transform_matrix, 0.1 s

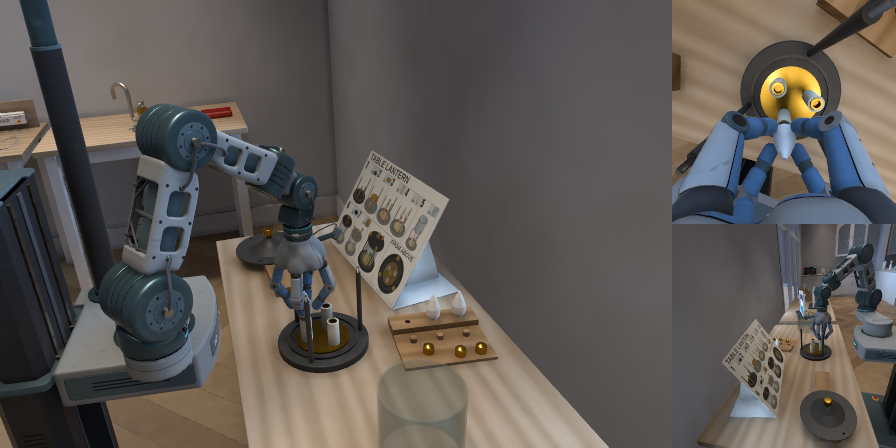R 363 55 117, 0 0 -100, -30 -95 0, 31, tips 0 -25 157, 26 0 157, 0 25 157, -26 0 157. Base. Camera 307 -974 785, 12 90 -43, 99 -15 -5
matrix: 0.953 -0.302 -0.002 0.363 -0.302 -0.953 -0.003 0.055 -0.001 0.004 -1.000 0.117; gripper: 0.031; thumb: 0.000 -0.025 0.157; index: 0.026 0.000 0.157; middle: 0.000 0.025 0.157; ring: -0.026 0.000 0.157
base: 0.000 0.000 0.000

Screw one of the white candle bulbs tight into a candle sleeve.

matrix: 0.985 0.172 0.000 0.363 0.172 -0.985 -0.004 0.054 -0.001 0.004 -1.000 0.118; gripper: 0.033; thumb: 0.000 -0.026 0.157; middle: 0.000 0.026 0.158
